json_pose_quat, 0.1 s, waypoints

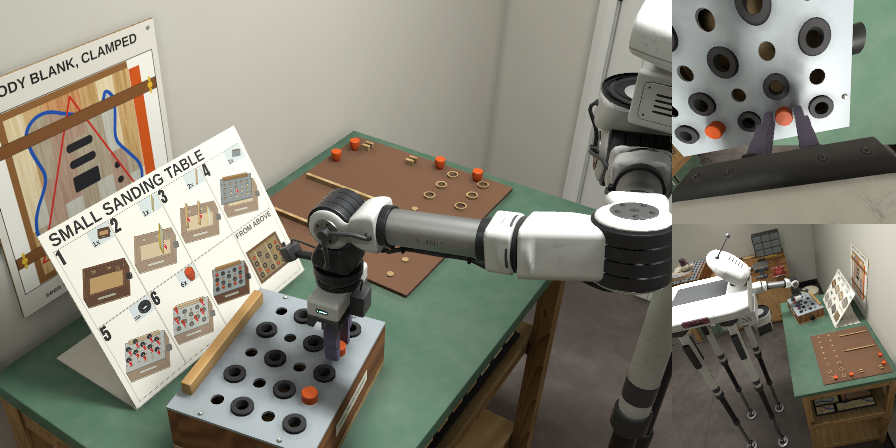R 501 422 960, 1 0 -100, 20 -98 0, 28. Base. Camera 19 1117 1758, 47 -68 -57, -82 -57 0
{"arm": {"position": [0.501, 0.422, 0.960], "rotation": [0.002, -0.995, -0.101, -0.003], "gripper": 0.028}, "base": [0.000, 0.000, 0.000]}

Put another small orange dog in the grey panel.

{"arm": {"position": [0.501, 0.422, 0.970], "rotation": [0.000, -0.995, -0.099, -0.001]}, "base": [-0.001, 0.000, 0.000]}
